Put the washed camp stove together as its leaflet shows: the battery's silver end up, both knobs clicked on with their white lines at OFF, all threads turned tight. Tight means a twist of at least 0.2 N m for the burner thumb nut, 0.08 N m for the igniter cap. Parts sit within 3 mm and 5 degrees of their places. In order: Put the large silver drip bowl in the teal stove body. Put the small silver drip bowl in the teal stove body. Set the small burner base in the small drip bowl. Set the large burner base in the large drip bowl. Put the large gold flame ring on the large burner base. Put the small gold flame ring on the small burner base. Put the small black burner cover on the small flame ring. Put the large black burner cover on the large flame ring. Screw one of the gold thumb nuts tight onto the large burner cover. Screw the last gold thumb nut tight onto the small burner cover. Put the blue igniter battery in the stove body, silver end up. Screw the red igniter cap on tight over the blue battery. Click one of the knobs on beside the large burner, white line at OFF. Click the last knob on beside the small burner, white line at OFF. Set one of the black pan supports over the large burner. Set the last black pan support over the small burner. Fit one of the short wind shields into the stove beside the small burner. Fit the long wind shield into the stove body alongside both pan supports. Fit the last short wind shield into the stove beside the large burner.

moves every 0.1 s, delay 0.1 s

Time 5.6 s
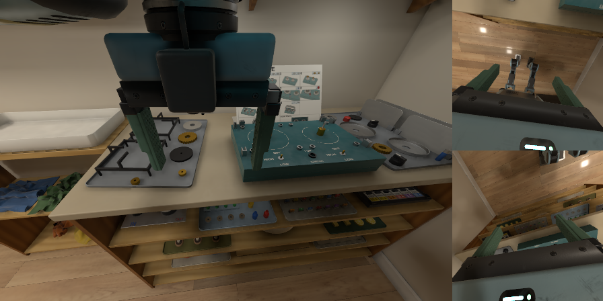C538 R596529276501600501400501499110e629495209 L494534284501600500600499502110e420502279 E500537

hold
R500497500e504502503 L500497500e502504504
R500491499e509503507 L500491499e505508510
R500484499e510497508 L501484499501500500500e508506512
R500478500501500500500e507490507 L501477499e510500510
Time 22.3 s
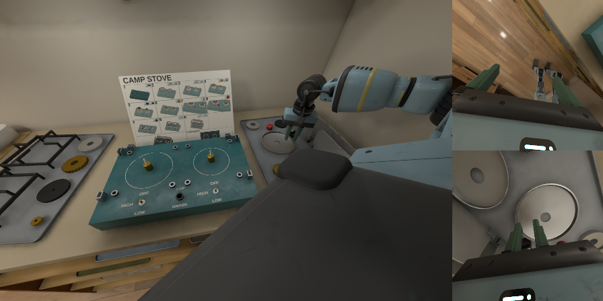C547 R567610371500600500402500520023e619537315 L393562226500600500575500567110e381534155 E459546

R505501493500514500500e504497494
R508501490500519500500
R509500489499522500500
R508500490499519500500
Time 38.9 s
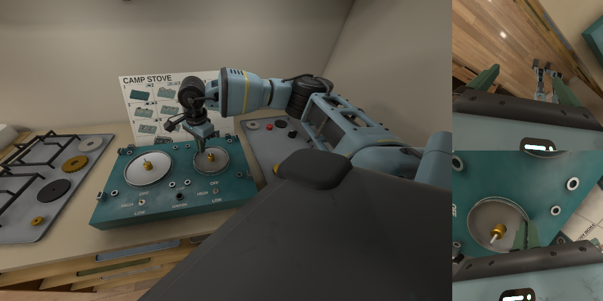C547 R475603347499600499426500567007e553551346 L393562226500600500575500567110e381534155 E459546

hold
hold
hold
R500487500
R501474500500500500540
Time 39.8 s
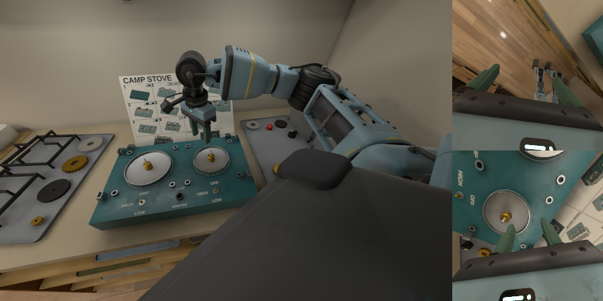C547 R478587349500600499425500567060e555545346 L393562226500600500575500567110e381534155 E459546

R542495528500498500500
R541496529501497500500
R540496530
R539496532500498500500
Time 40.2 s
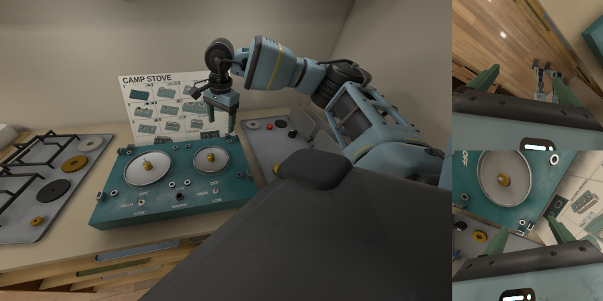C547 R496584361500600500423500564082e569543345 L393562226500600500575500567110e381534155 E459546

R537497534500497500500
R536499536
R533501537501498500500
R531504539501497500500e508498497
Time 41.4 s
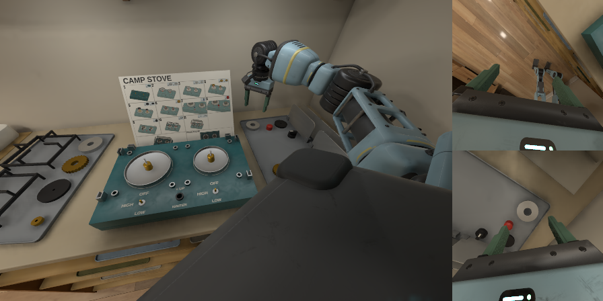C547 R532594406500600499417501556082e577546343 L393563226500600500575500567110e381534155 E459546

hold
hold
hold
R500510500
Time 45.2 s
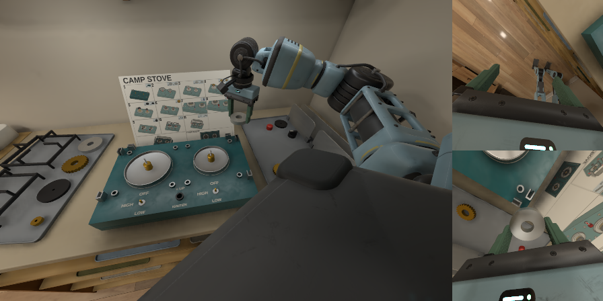C547 R509586372500600501418500557066e580544342 L393562226500600500575500567110e381534155 E459546

R472495458
R471493458
R471491459
R473491460e473493505
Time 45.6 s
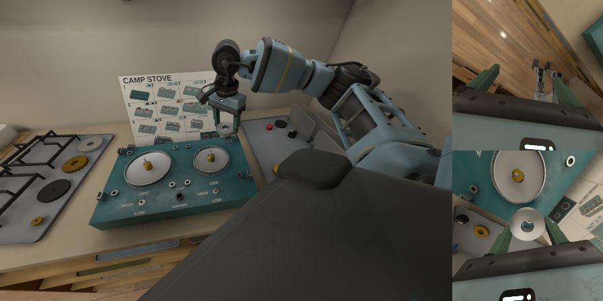C547 R497584353500600500418500557066e573543344 L393562226500600500575500567110e381534155 E459546

R477497465499500499500e476495504
R481505472e480500503
R489513485e490503501
R497519495
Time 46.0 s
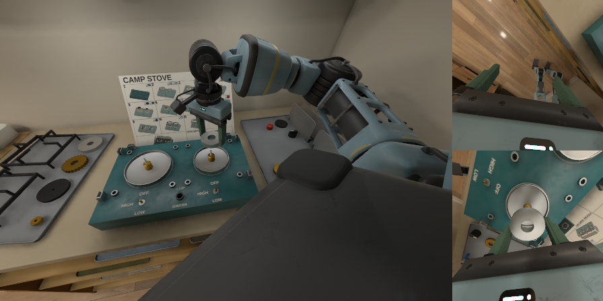C547 R487582337500600500418500557066e563541346 L393562226500600500575500567110e381534155 E459546

R500513500
hold
R500499500
hold
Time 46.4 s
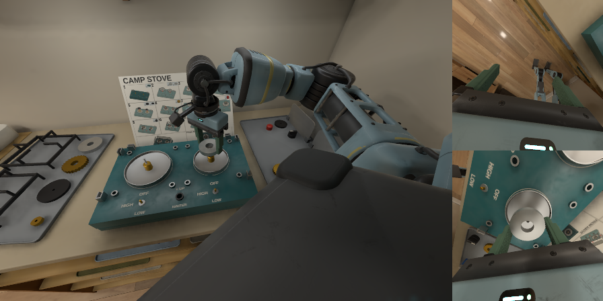C547 R486588336500600500418500557066e562544346 L393562226500600500575500567110e381534155 E459546

hold
hold
R500510501501500500500
R500520501
R501520501501500500500
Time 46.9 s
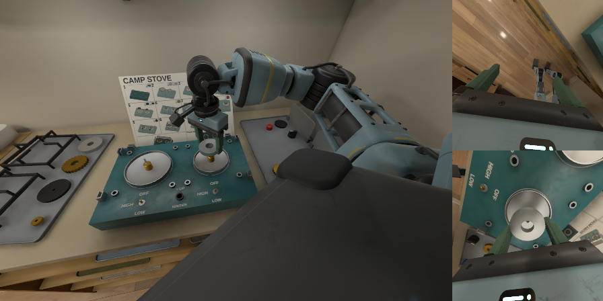C547 R486590337500600500418500557066e562545346 L393562226500600500575500567110e381534155 E459546

R501515501
R500515500
R499515500
R500514500
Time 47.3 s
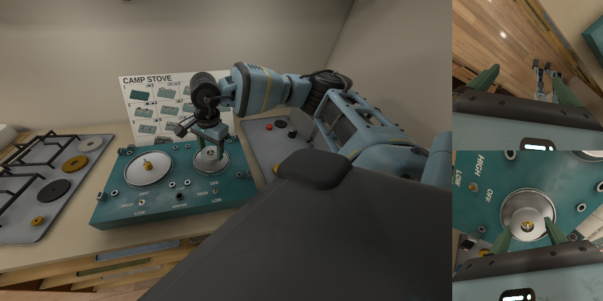C547 R486598337500600501418499557066e563548346 L393562226500600500575500567110e381534155 E459546

R501512500
R500507500
hold
hold
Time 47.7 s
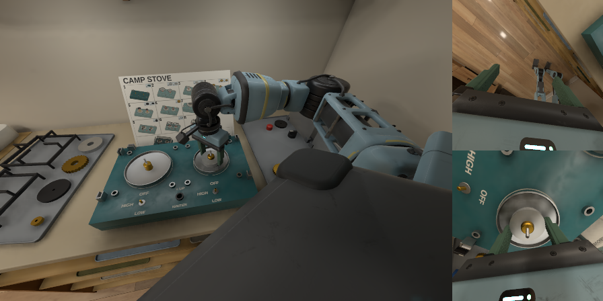C547 R486603337500600501418499557066e563550346 L393562226500600500575500567110e381534155 E459546

R500501500500500500514
hold
hold
hold
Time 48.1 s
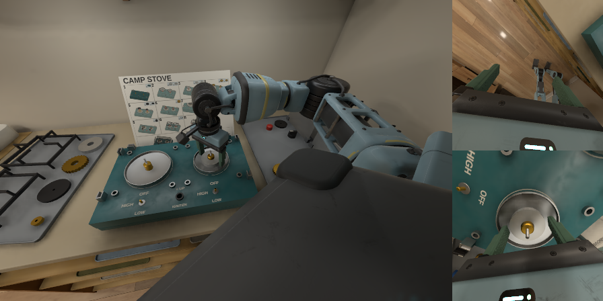C547 R486603337500600501418499557080e563551346 L393562226500600500575500567110e381534155 E459546

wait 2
R500488500
R500475500
R500463499
R503457499e501479500
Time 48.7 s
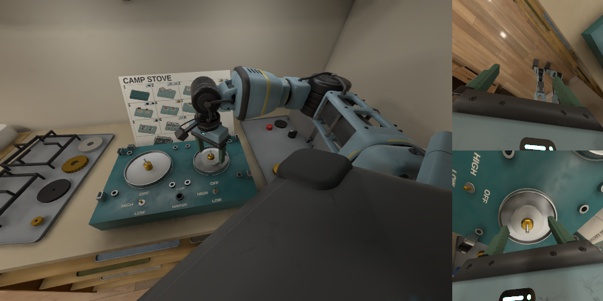C547 R486598337500600501418499557080e563548346 L393562226500600500575500567110e381534155 E459546

R516460499
R531468498
R540474497499500500500
R543477497
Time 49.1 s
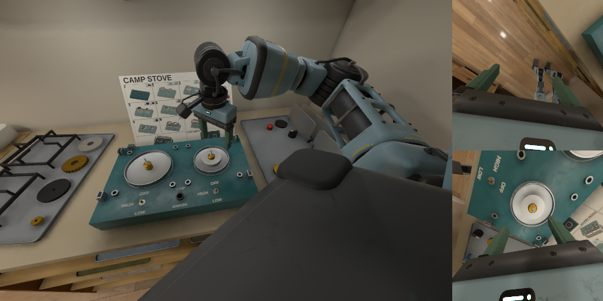C547 R493581336500600502418499557080e569541345 L393562226500600500575500567110e382534155 E460546

R542479497
R540481497
R532485497
R522490498499500499500
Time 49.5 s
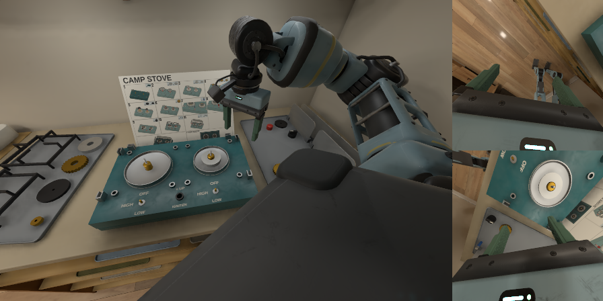C547 R511571335499600501418499557080e586539340 L393562226500600500575500567110e381534155 E459546

R511495499
R503498500
hold
hold
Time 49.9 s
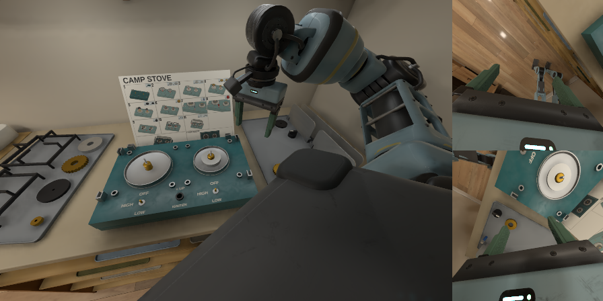C547 R518568335500600500418500557080e591539338 L393562226500600500575500567110e381534155 E459546

hold
B500503495
B501507487
B502511477
B502515469
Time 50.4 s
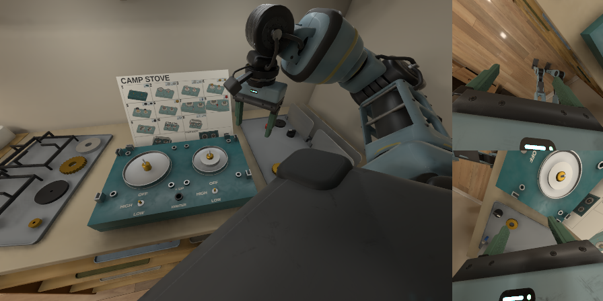C547 R517568335500600500418500557080e590539337 L393562226500600500575500567110e381534155 E459546

B503520461
B504524452
B505527446
B506530440
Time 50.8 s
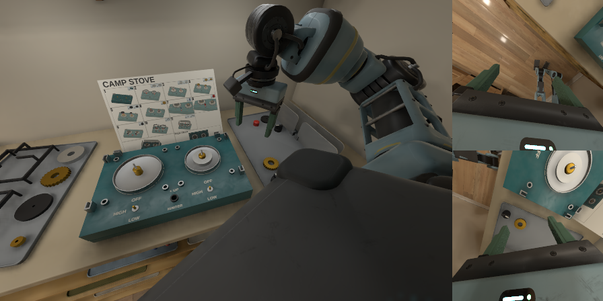C547 R517568335500600500418500557080e590539338 L393562226500600500575500567110e381534155 E459546

B506532435
B507534430
B507536428
B507536427
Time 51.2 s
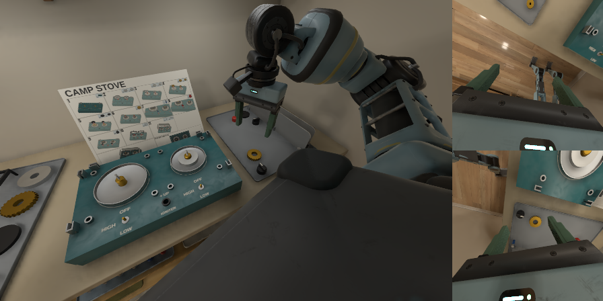C547 R517568335500600500418500557080e590539338 L393562226500600500575500567110e381534155 E459546

B507536426
B507536426
B507536427
B507534431
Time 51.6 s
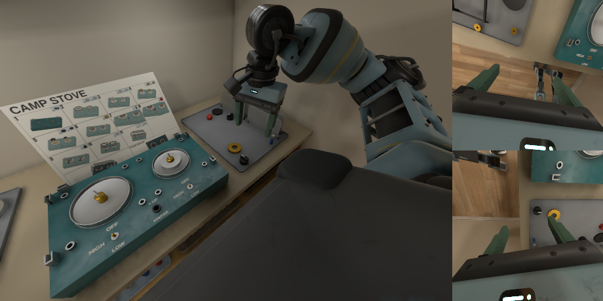C547 R517568335500600500418500557080e590539338 L393562226500600500575500567110e381534155 E459546

B506532436
B505529441
B505526447
B504522454
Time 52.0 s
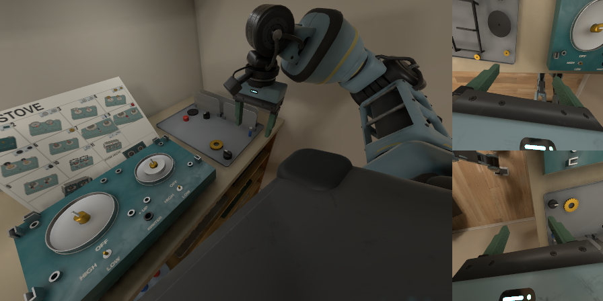C547 R518568335500600500418500557080e591539338 L393562226500600500575500567110e381534155 E459546

B503519462
B502515470
B502511479
B501506487
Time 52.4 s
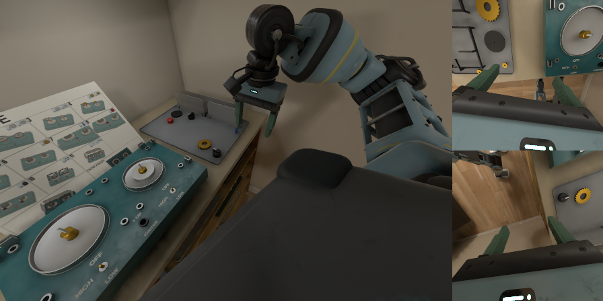C547 R518568335500600500418500557080e591539338 L393562226500600500575500567110e382534155 E459546

hold
hold
hold
R500500500
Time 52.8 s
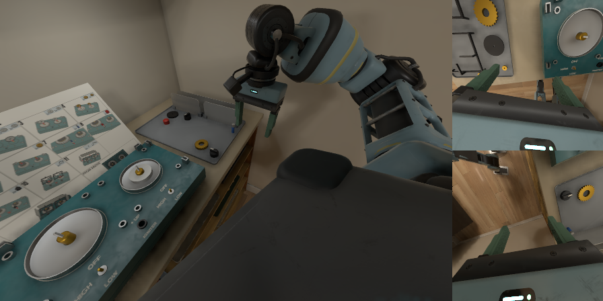C547 R517568335500600500418500557080e590539338 L393562226500600500575500567110e381534155 E459546

hold
hold
hold
hold
E511500
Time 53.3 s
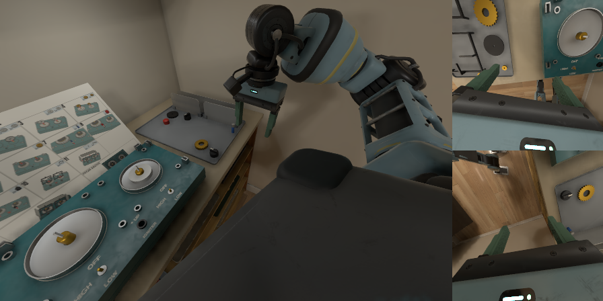C547 R517568335500600500418500557080e590539338 L393562226500600500575500567110e381534155 E459546

E535500
E567500
E599500
E625500
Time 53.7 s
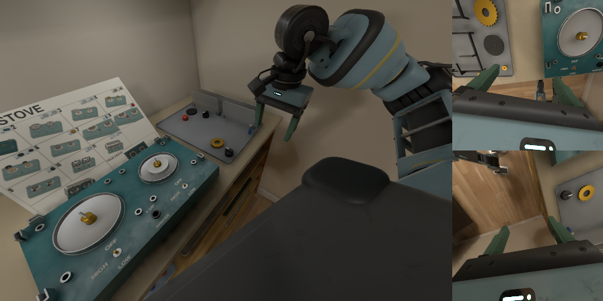C547 R536568330500600500429500570080e608539320 L394562245500600500585500553110e370534177 E470546

E642500
E649500
E644500
E629500
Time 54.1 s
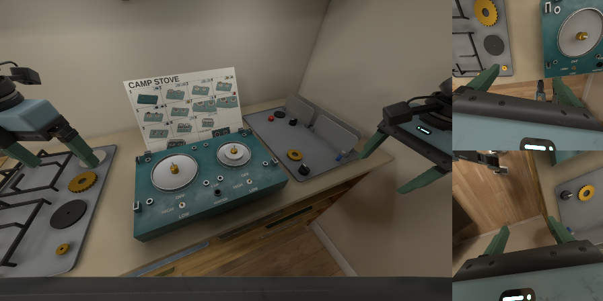C547 R588568291500600500482500598080e641539242 L423562303500600500600500494110e364534261 E505546

E604500
E571500
hold
hold
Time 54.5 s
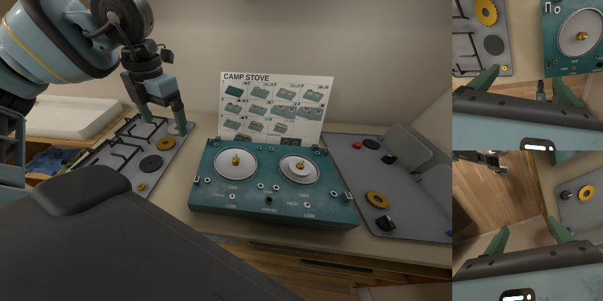C547 R606568249500600500526500597080e634539181 L462562329500600500588500452110e391534316 E530546

hold
hold
hold
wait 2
L497508512500495500496
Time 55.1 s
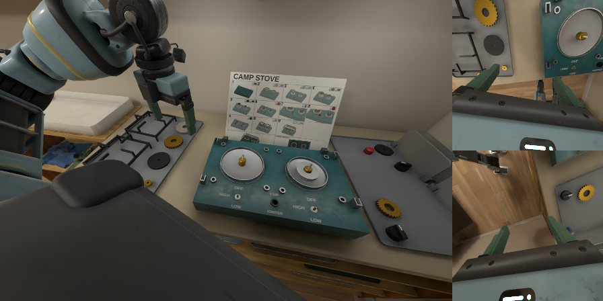C547 R607568245500600500529500596080e632539177 L465562330500600500586500449110e394534319 E532546

L494516525500489500500
L492523535500483500500
L491527542500480500500
L490529545500479500500
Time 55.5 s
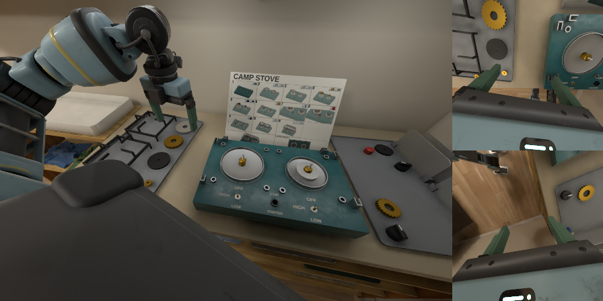C547 R607568245500600500529500596080e632539177 L462570342500600500594500467106e392537319 E532546

L490529545501479500500
L489529545501479500500
L489529545501479500500
L490529545501479500500
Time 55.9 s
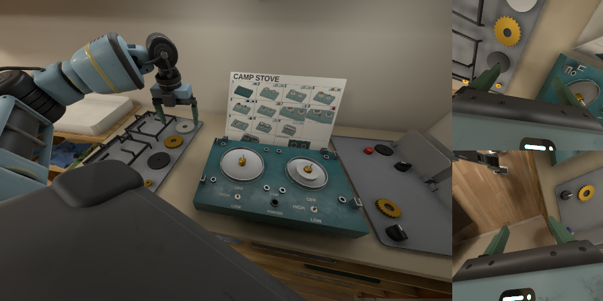C547 R607568245500600500529500596080e632539177 L457583362500600499600500499106e393541320 E532546

L490529546501478500500e514503509
L490529546501478500500
L490528546501479500500
L490529545501479500500
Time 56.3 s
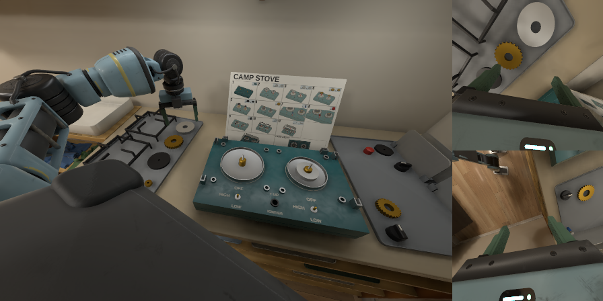C547 R607568245500600500529500596080e632539177 L452596382500600499595500531106e399544324 E532546

L491527543501480500500
L493522535501484500500
L495515526502488500500
L498507513
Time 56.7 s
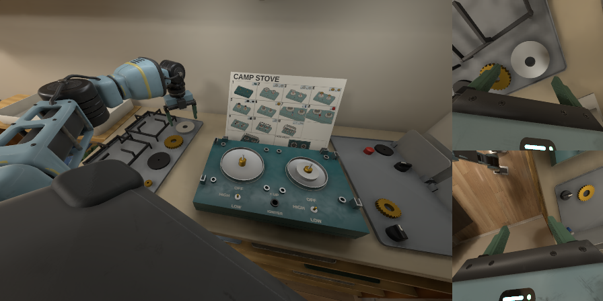C547 R607568245500600500529500596080e632539177 L448607398500600499583500555106e411548330 E532546

L500502504501498500500
hold
hold
hold
hold
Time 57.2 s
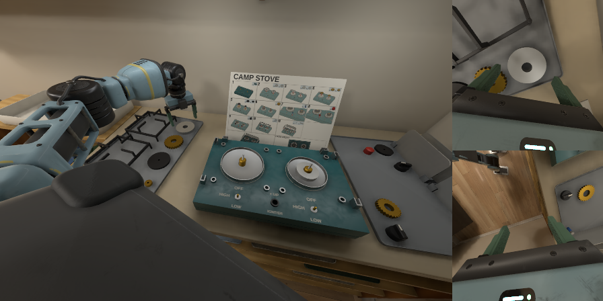C547 R607568245500600500529500596080e632539177 L448608400500600500581500558106e414549331 E532546

L500508500500501500500
L499516500
L499520500
L500519501
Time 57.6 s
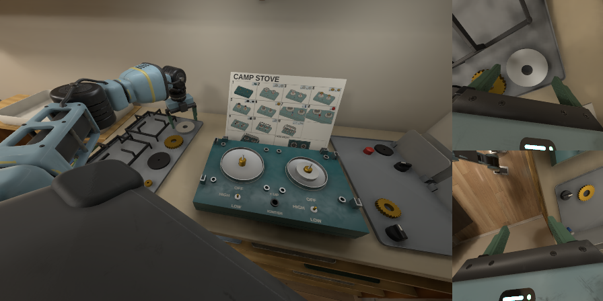C547 R607568245500600500529500596080e632539177 L447612400500600500582500558106e414550331 E532546

L500515500
L500511500
L500506500
hold
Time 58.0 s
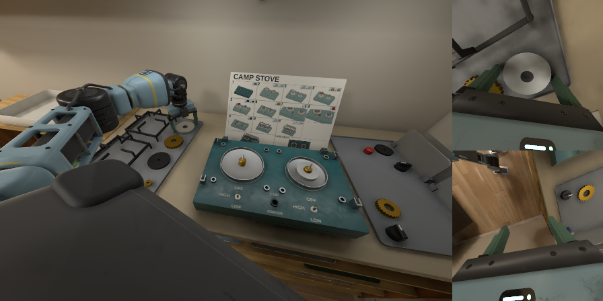C547 R607568245500600500529500596080e632539177 L447618401500600500582500558106e415553331 E532546

hold
L500500500500500500466
hold
hold
hold
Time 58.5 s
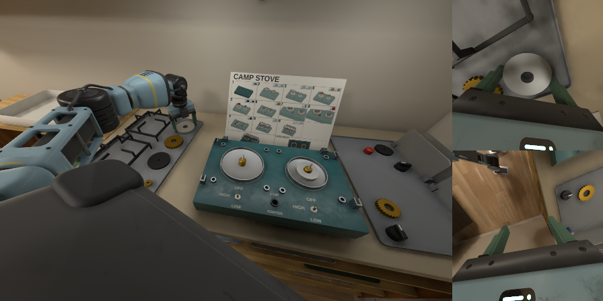C547 R607568245500600500529500596080e632539177 L447618401500600500582500558090e415553331 E532546

hold
hold
L501491500
L502482498
L510474489
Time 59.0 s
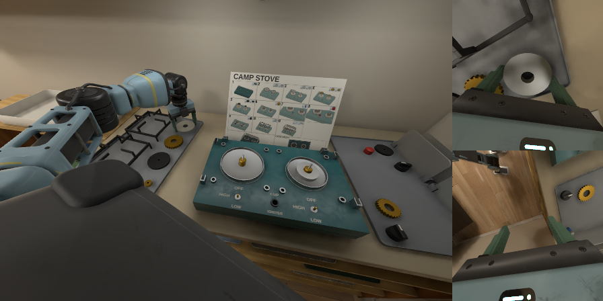C547 R607568245500600500529500596080e632539177 L448616400500600500582500558090e415553331 E532546

L520471478
L528473469
L533476464e491488497
L535478462e496489499
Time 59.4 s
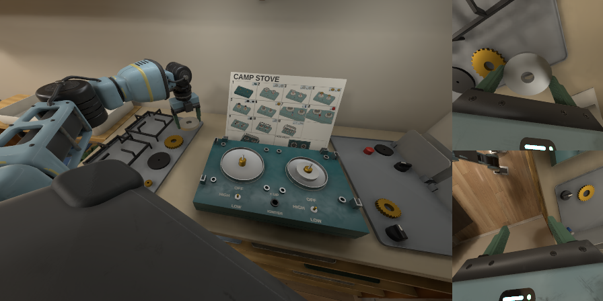C547 R607568245500600500529500596080e632539177 L457605390500600501582499558090e410548330 E532546

L535479462e500491500
L535479462
L535479462
L536480462
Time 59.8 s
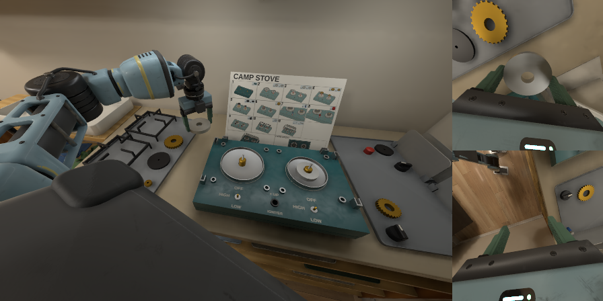C547 R607568245500600500529500596080e632539177 L473595374500600501582500558090e409544329 E532546

L536482462
L537485461
L537487461e522492506
L537490460e525492506
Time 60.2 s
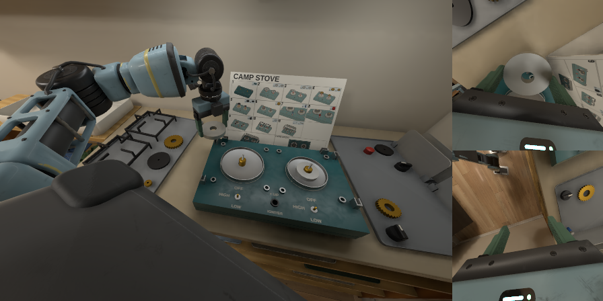C547 R607568245500600500529500596080e632539177 L489588357500600501582500558090e415541331 E532546

L537494460e528494506
L537498460e529493505
L535499462
L529499469
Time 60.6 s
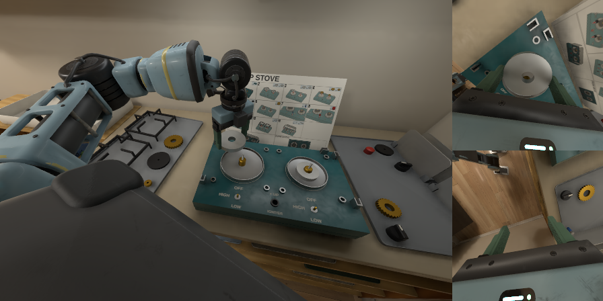C547 R607568245500600500529500596080e632539177 L506586340500600501582500558090e427538334 E532546

L520500478
L510500488
L503500496
hold
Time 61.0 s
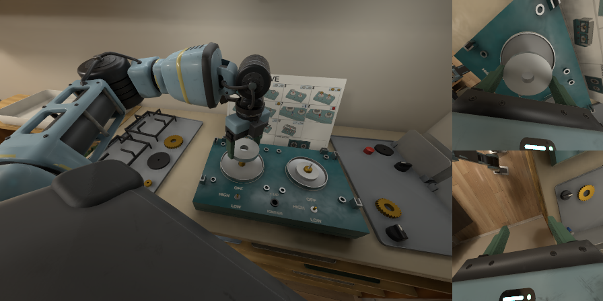C547 R607568245500600500529500596080e632539177 L513586331500600500582500558090e436537335 E532546

hold
hold
L499508501
L499517501
L499520501500500499500
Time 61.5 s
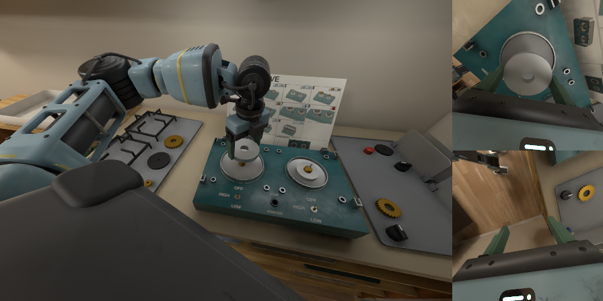C547 R607568245500600500529500596080e632539177 L513588332500600500582500558090e436538335 E532546

L500517501
L500513500
L500510500
L500511500
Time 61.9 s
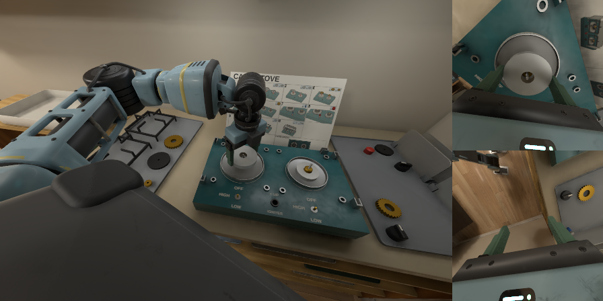C547 R607568245500600500529500596080e632539177 L513595332501600500582499558090e436542335 E532546

L500514500
L500513500
L500509500
L500504500
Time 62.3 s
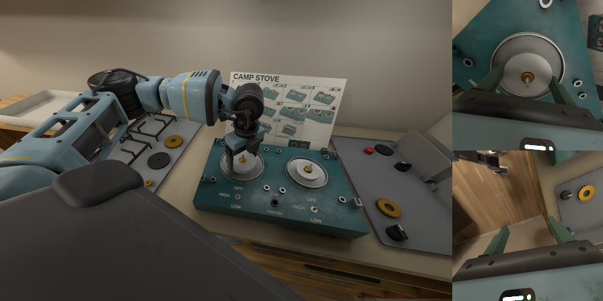C547 R607568245500600500529500596080e632539177 L513601332501600500582499558090e436545335 E532546

hold
hold
L500501500500500500514
hold
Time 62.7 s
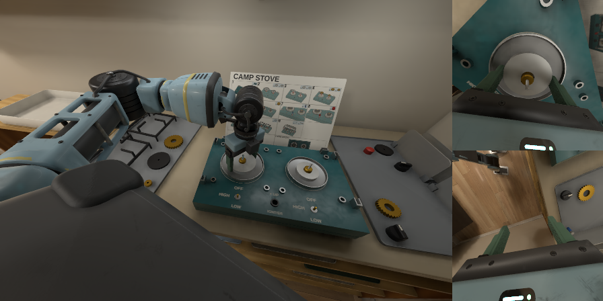C547 R607568245500600500529500596080e632539177 L513602332501600500582499558090e436545335 E532546

hold
hold
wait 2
L500486500
L500470500
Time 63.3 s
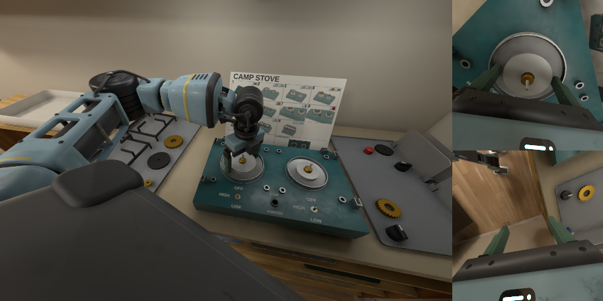C547 R607568245500600500529500596080e632539177 L513602332501600500582499558104e436545335 E532546

L500456500e500478499
L496454502500500500494e497476498
L481471511e482487497
L465493521e467500496
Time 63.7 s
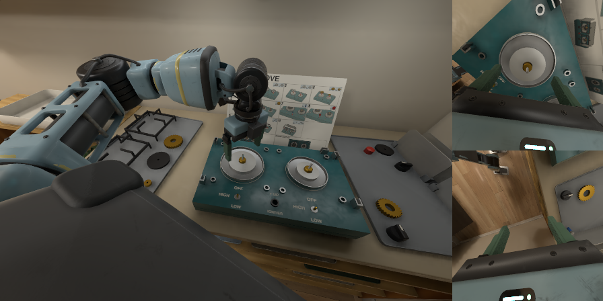C547 R606568245500600500529500596080e632539177 L512585332501600501582499558104e435537335 E532546

L456509527e459507494
L455516528e459510492
L456517527e460510490
L455516527e462509488
